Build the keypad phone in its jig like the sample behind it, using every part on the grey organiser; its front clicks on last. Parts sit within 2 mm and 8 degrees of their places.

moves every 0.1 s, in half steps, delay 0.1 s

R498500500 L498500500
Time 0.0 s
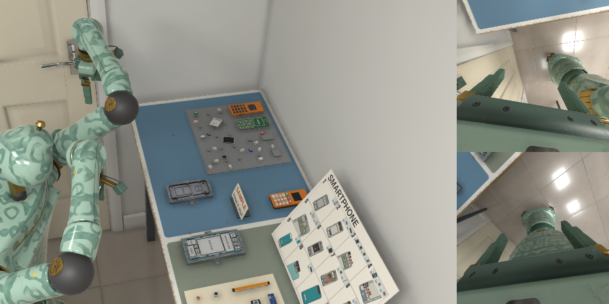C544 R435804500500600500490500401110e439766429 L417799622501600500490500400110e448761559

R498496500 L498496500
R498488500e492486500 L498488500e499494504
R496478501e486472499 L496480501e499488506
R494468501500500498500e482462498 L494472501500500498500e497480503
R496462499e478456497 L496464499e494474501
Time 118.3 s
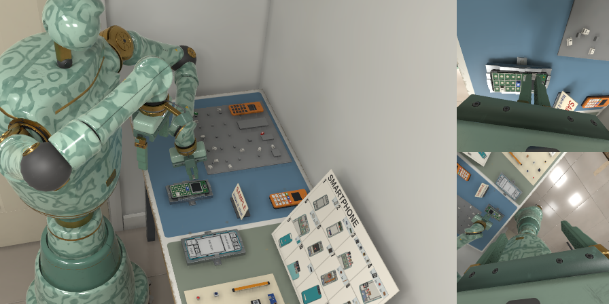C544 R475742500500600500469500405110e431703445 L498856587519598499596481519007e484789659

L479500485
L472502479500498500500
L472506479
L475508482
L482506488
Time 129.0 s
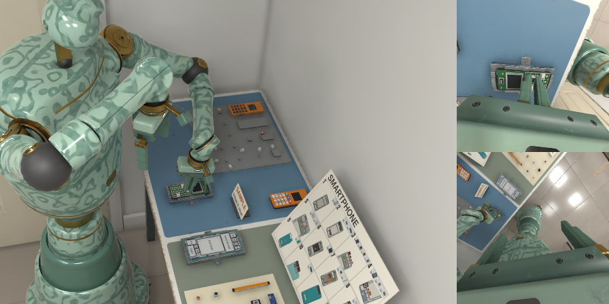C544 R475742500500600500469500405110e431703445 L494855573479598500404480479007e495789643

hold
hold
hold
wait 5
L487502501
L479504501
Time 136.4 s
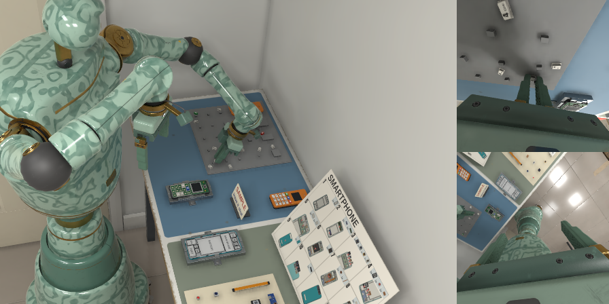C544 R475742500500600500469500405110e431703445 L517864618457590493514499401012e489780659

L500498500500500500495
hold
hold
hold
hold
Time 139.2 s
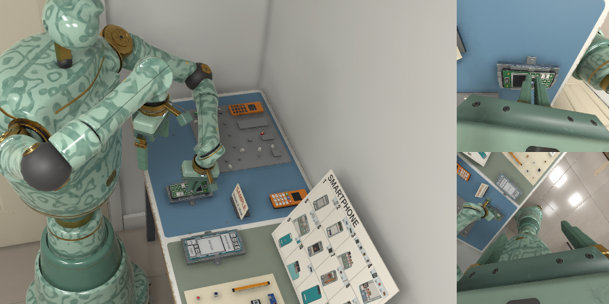C544 R475742500500600500469500405110e431703445 L497855573476596514405479478007e498789636

L500500502500500500500
L500498502
hold
hold
L500500500
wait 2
L489502502
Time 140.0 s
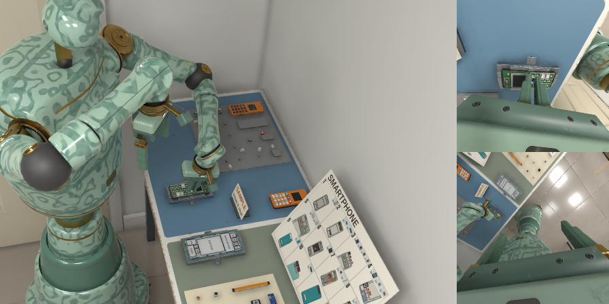C544 R475742500500600500469500405110e431703445 L497855573476596514404480478007e498789636

L481504504500502500500
L480506506
L485508505
L489506502
L494502501
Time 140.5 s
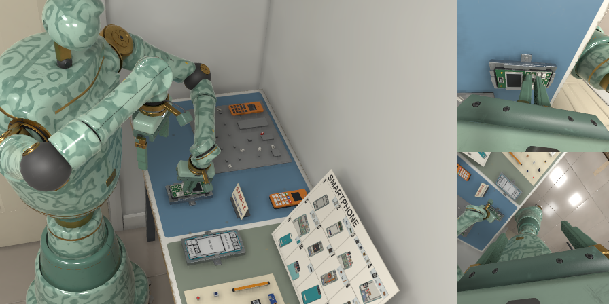C544 R475742500500600500469500405110e431703445 L493857574476596514404480479007e497790637

L498504502
L500510502
L500510500
hold
L498502500
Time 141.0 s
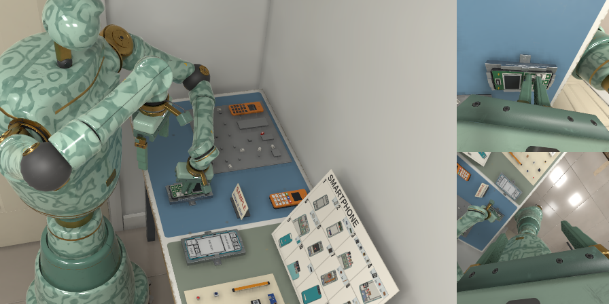C544 R475742500500600500469500405110e431703445 L492858574476596514404480479007e496791637

hold
L500502500
L502500500
L502500500501500496500
L502500500502498490500
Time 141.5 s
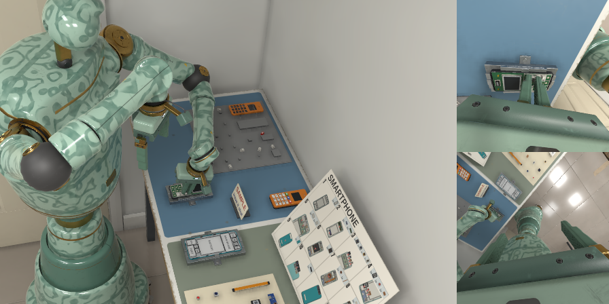C544 R475742500500600500469500405110e431703445 L493859574477596514404481479007e496791637

L500500502504496484500
L500500502504494481500
L500500502504496484500
L500498502502498490500
hold
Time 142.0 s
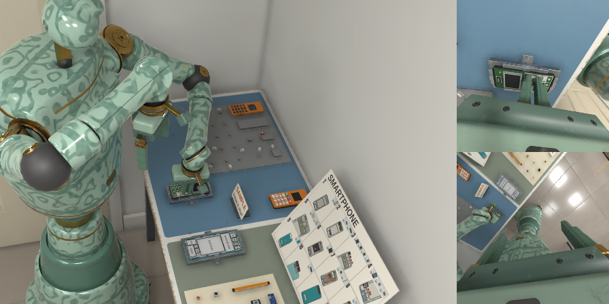C544 R475742500500600500469500405110e431703445 L493859575490598517403495475007e496791636

L500500502
L500500502502500500500
L500500502502500500505
hold
hold
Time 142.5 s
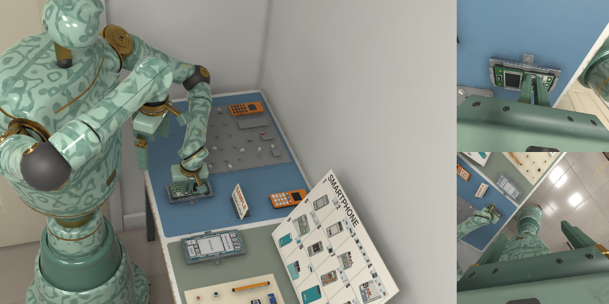C544 R475742500500600500469500405110e431703445 L493859575490598518403495475012e496791636

hold
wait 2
L498492500
L500484502500498500500
L509476512500490498500
L519474523500478498500
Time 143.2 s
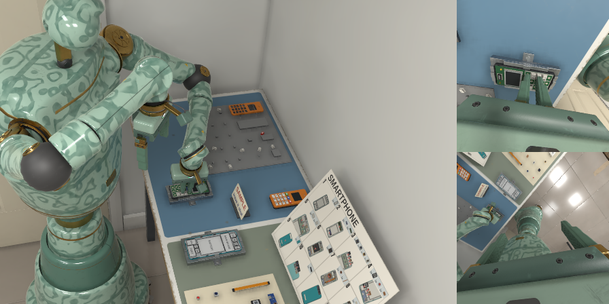C544 R475742500500600500469500405110e431703445 L493857576490598518404495474012e497789638

L533480545502462500500
L549490563504444501510e485478556
L562496578504430501500
L572498590503420503500
L575500595503416503500
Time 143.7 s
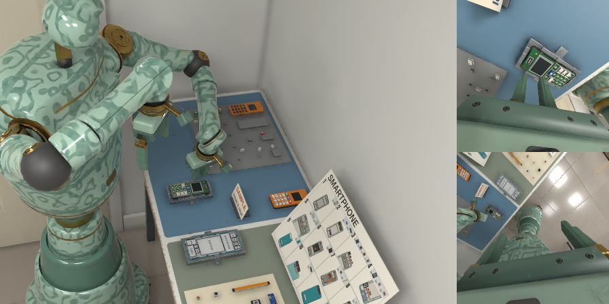C544 R475742500500600500469500405110e431703444 L508853594480597512435496424022e493781653

L577500596505416503500
L575498591503416503500
L575498591503416503500
L575500591503416503500
L574500587502420502500
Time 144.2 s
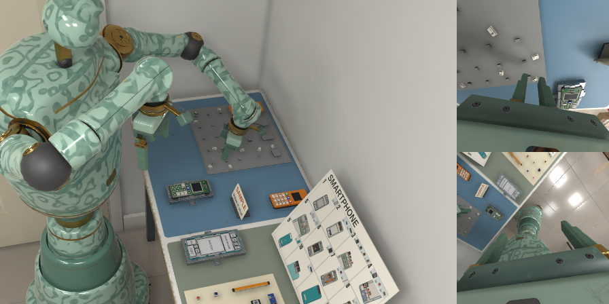C544 R475742500500600500469500405110e431703444 L530853620472596495512498401022e490775662

L562508572502434502500
L547516554502450502500
L531518536500468500500
L516516518500482500500
L506510508500492500500
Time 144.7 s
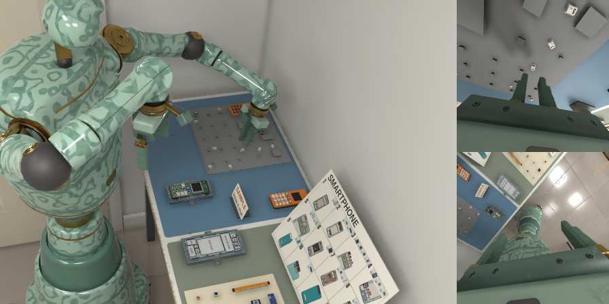C544 R475742500500600500469500405110e431703444 L542857634474595483553499415022e491776660

L503506503
L500502500502500498500
hold
L500500500500500500500
L500500500
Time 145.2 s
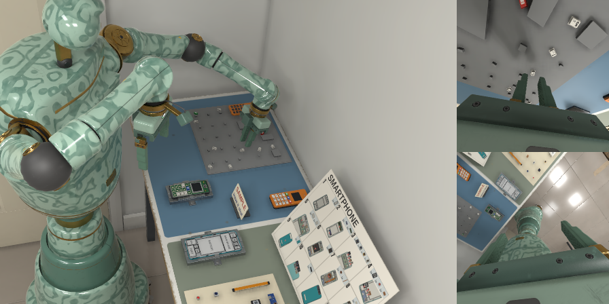C544 R475742500500600500469500405110e431703445 L542858634475595483554499416022e491777659

hold
hold
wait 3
L496508499500500500490
L494518499500498500500
L495520497
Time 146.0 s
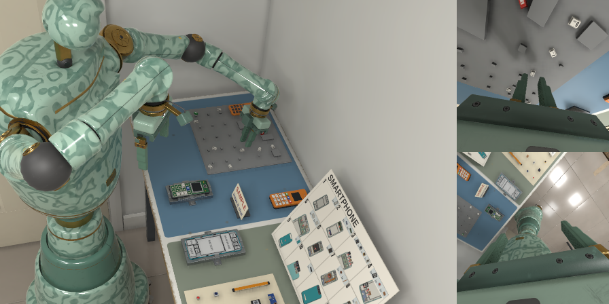C544 R475742500500600500469500405110e431703444 L542859634475595483554500416012e491778659

L495520497
L495518497
L497512497
L497506497
L498504500
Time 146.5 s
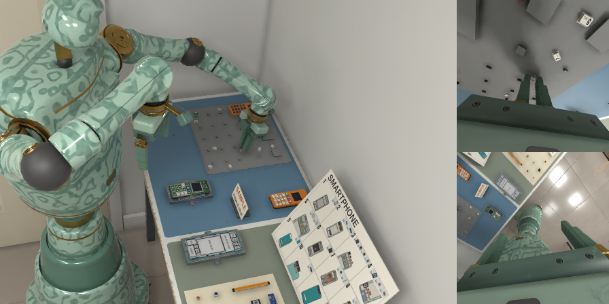C544 R475742500500600500469500405110e431703444 L541864633475595483555499416012e491780657

hold
hold
L498498500500498500495
hold
hold
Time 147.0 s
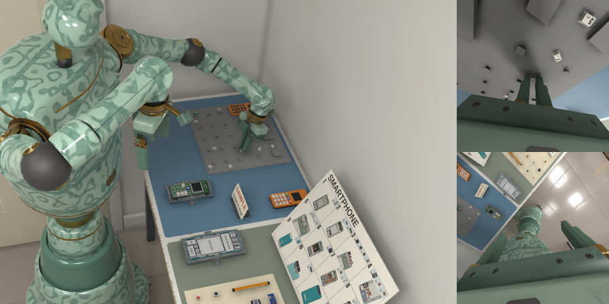C544 R475742500500600500469500405110e431703444 L540864633475595483555499417007e491780658

hold
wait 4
L500492500
L498484498500502500500
L490476491502510498500
L478470481502522498500
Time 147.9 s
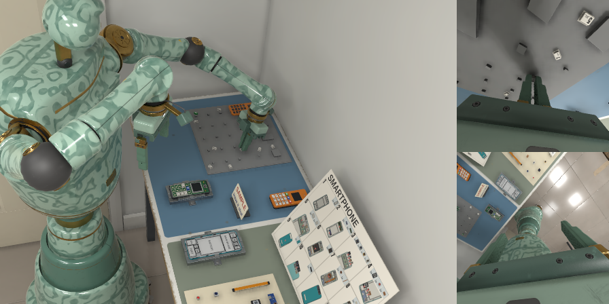C544 R475742500500600500469500405110e431703444 L540862632475595484554500416007e490778659

L463464465505538497500
L448462449507554495500
L433472435510568494500
L424484427510578492500
L422492420509582490500
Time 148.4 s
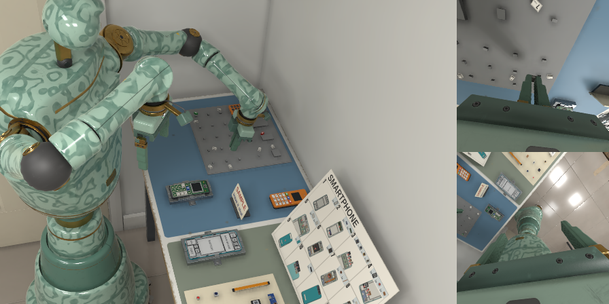C544 R475742500500600500469500405110e431703445 L526854620477597503508505400007e488775663

L422498418507584489500
L424500419505582489500
L425500417503582486500
L425500415501580488500
L427500417499578487500
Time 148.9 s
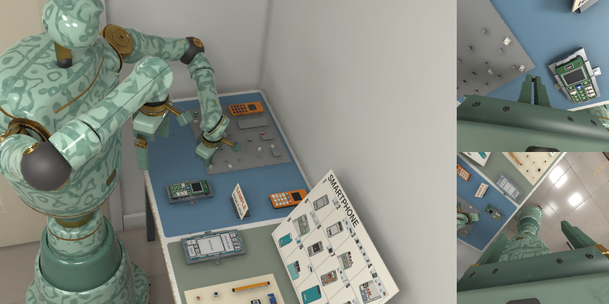C544 R475742500500600500469500405110e431703445 L505853597500598518435514425007e492783654

L440500431496564489500
L453500446495550493500
L469504464497532497500
L482510479498518500500
L492510492498508500500
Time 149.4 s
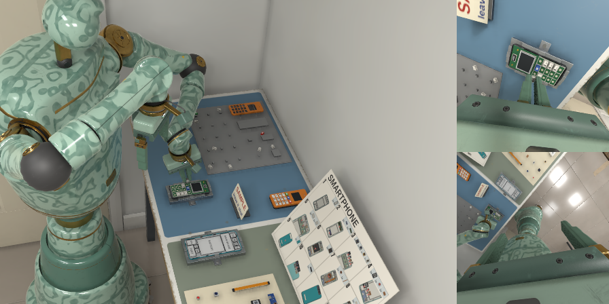C544 R475742500500600500469500405110e431703445 L492854582515598512408518465007e493789646

L497506497500504500500
hold
hold
hold
hold
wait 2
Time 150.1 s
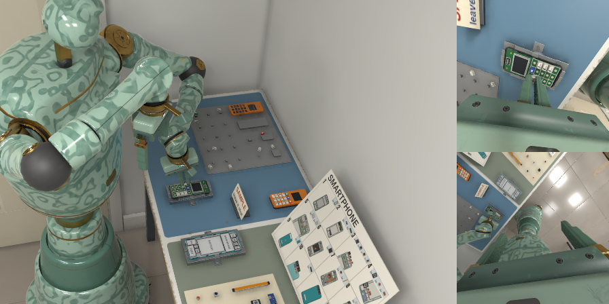C544 R475742500500600500469500405110e431703444 L491855581515598511408518466007e492790646

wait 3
L489502502
L481504504
L480506506500502498500
L485508505
L491506502
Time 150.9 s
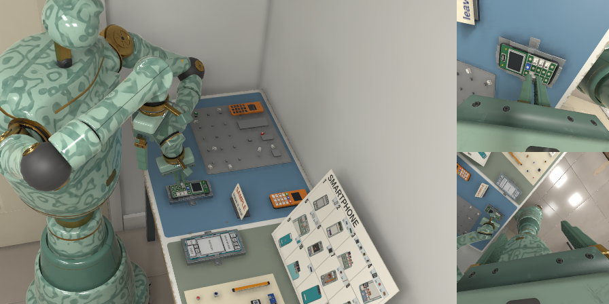C544 R475742500500600500469500405110e431703444 L488857582516598511408519467007e491791646

L496504501
L498506502
L500508500
L500508500
L498506500
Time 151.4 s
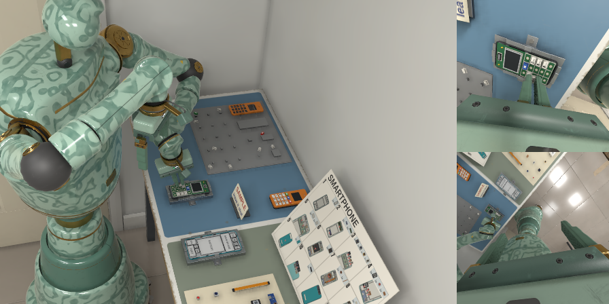C544 R475742500500600500469500405110e431703445 L487859582516598511408519467007e490792646

L498504500
hold
hold
L498500500
L496500499497502503500
L498500500496502509500
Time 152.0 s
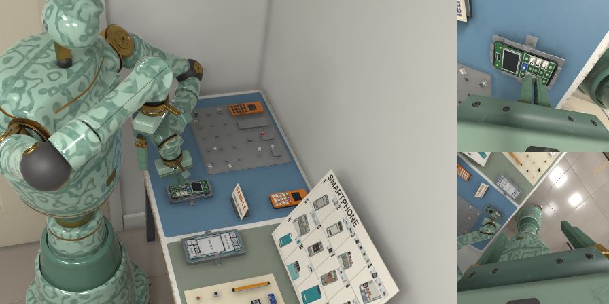C544 R475742500500600500469500405110e431703445 L487859582515598511407518467007e490793646

L500500502494504515500
L500500502494506519500
L500500502496504516500
L500500502498502510500
hold
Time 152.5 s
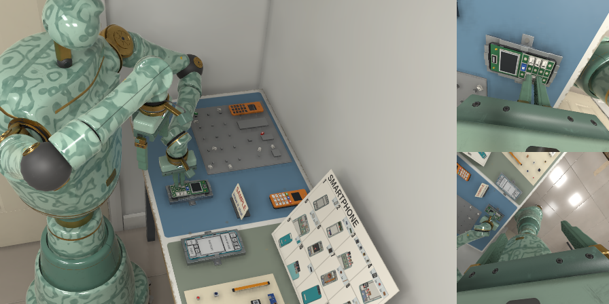C544 R475742500500600500469500405110e431703444 L487859582502600506405504470007e490790650

L500498502
hold
L500500502500500500505
hold
hold
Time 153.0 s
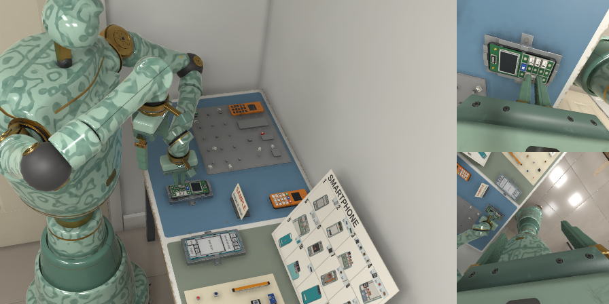C544 R475742500500600500469500405110e431703444 L487859583502600506405503470012e490790650

hold
L500492500
L502484500
L510476509506494501500
L522472521513488505500
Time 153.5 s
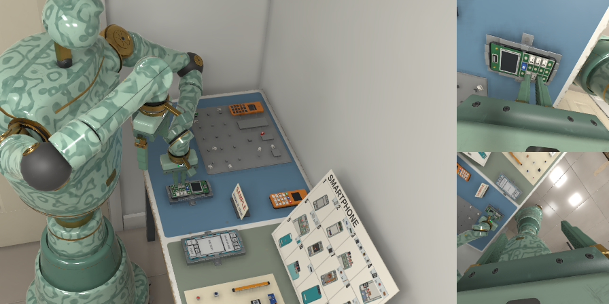C544 R475742500500600500469500405110e431703444 L487857583501600507405503470012e491788650

L542480539522482511500
L561488555529474517510
L575496568536468523500
L581502574539464525500
L572510564534468522500
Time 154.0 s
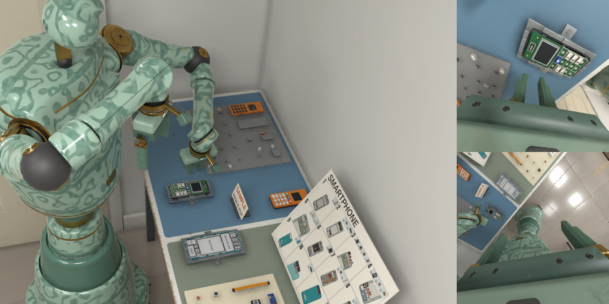C544 R475742500500600500469500405110e431703444 L503854597482594530414500449022e498780647

L552516549525476518500
L534516532515486514500
L518512519508492508500
L508508508505496503500
L505506503
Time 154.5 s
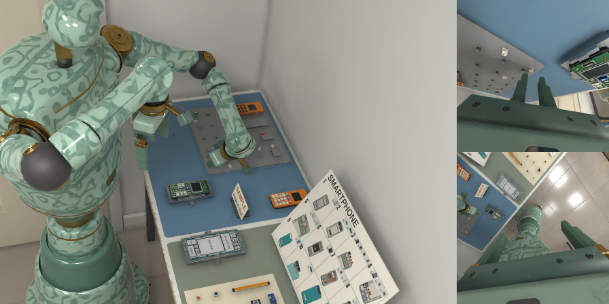C544 R475742500500600500469500405110e431703445 L514857607462583541425498434022e501781640

hold
hold
hold
hold
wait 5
L495506505500500500490
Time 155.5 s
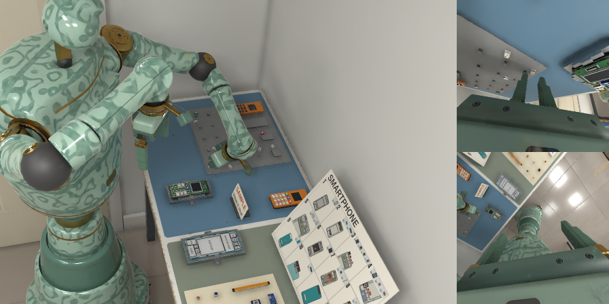C544 R475742500500600500469500405110e431703444 L514858607463583541424499434022e501781640

L491514510500498500500
L489518512
L489518512500498500500
L492514508
L493510505
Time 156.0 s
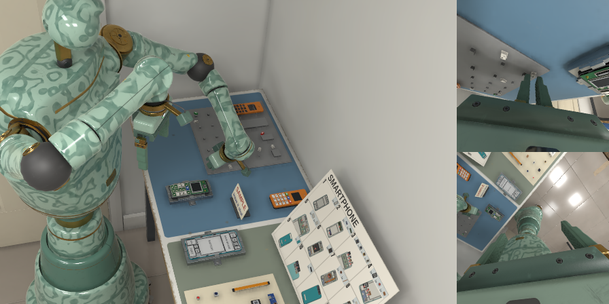C544 R475742500500600500469500405110e431703444 L512863610462583541425499433012e499783641

L495506503
L497504503
hold
hold
L500498500500500500495
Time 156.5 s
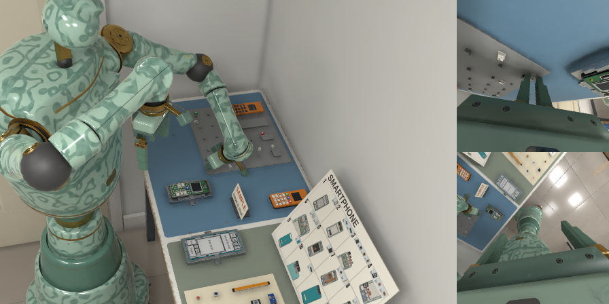C544 R475742500500600500469500405110e431703444 L511864610462583541425499433012e498784642

hold
hold
hold
hold
hold
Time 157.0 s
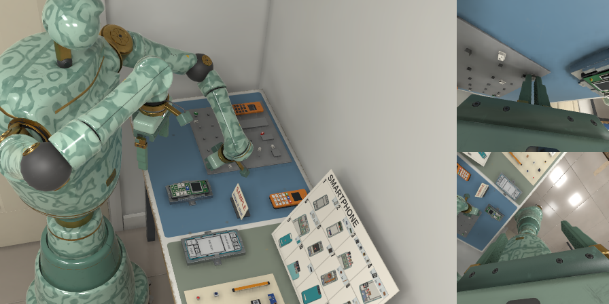C544 R475742500500600500469500405110e431703444 L512863610462583541425499433007e498784642

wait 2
L500492500
L498484500
L494478492498504500500
L491480488496506499500
L494490492
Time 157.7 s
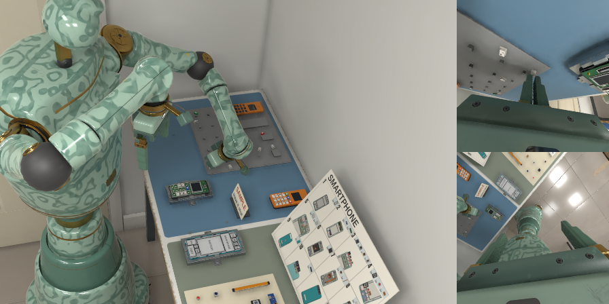C544 R475742500500600500469500405110e431703445 L511860609463584541424498435004e499782643

hold
hold
L505494497493498494500
L507488495487498487518
L507488495487498487500
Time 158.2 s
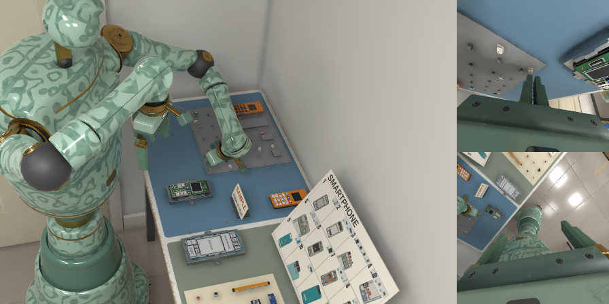C544 R475742500500600500469500405110e431703444 L511858608467587536424499435013e498780646

L507492497490498490500
hold
L500502498497500497500
hold
L500500500500500500500
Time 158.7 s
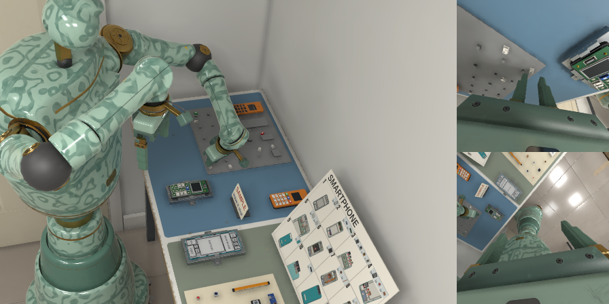C544 R475742500500600500469500405110e431703444 L512857608472591531425499434022e496780649

hold
hold
hold
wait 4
L497508505507500506490
L496518509514500511500
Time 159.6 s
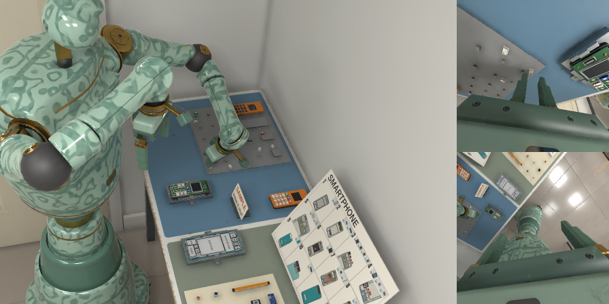C544 R475742500500600500469500405110e431703445 L512858608471590532425499434020e497780648

L498520510515498514500
L498518510514498511500
L496514507509500506500
L494512507
hold
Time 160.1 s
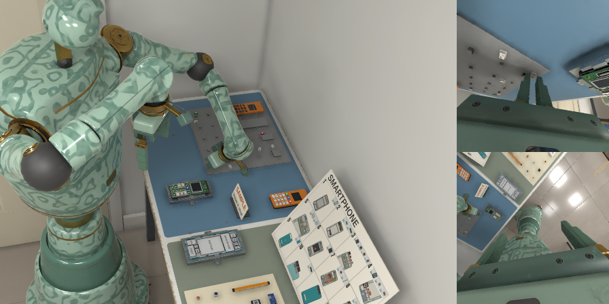C544 R475742500500600500469500405110e431703445 L512863610462583541425499434012e498784642

L498502502
L498502500
hold
hold
L500498500500500500495
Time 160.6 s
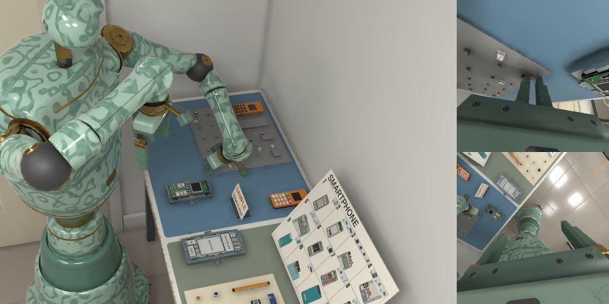C544 R475742500500600500469500405110e431703445 L511864610463583541425499434012e498784642

hold
hold
hold
L500500500500500500497
hold
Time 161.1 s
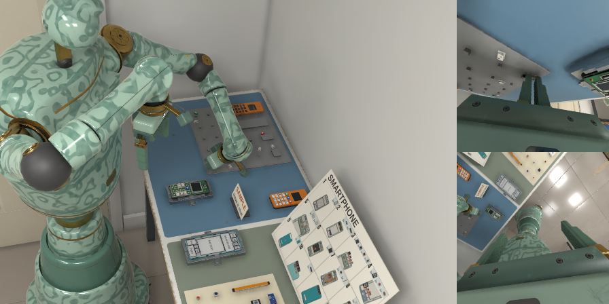C544 R475742500500600500469500405110e431703444 L511864610462583541425499434007e498784642

hold
L498492502
L498484500
L494476490496504499500
L486472480494510501500
L476466464490516500500
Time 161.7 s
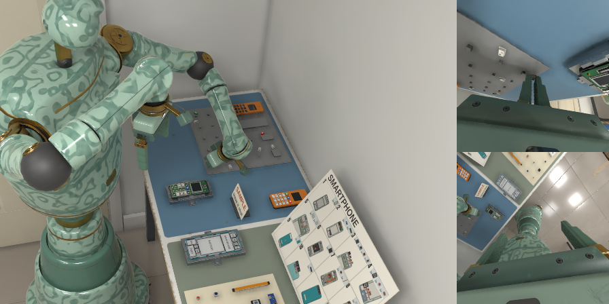C544 R475742500500600500469500405110e431703444 L510860609464584541424498435007e499781643

L467462447484522500500
L458470433479528501500
L450484423479532501500
L449494420479534503500
L450500423478532505500
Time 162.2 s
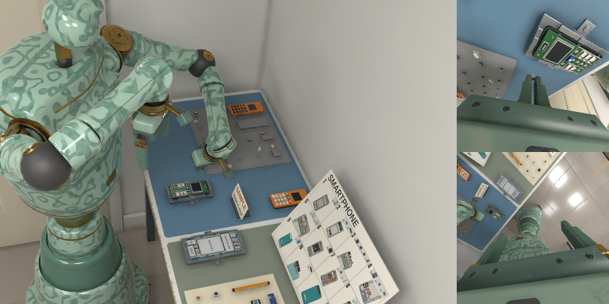C544 R475742500500600500469500405110e431703445 L499853592473590534410489458007e500782640

L458500435480526506500
L466500451485522505500e495524476
L479506468491514504500
L488510483495508503500
L494508492
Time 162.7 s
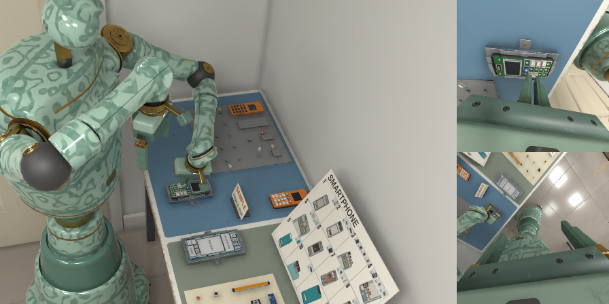C544 R475742500500600500469500405110e431703445 L490854578476593526404480481007e500787634

L497504497
L498502500498500500500
hold
L500500500
hold
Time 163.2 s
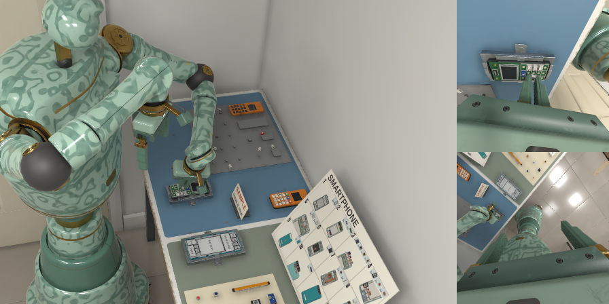C544 R475742500500600500469500405110e431703445 L490855577476594526404480481007e499788634

hold
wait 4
L496500501
L489500502
L483504504
L478506505
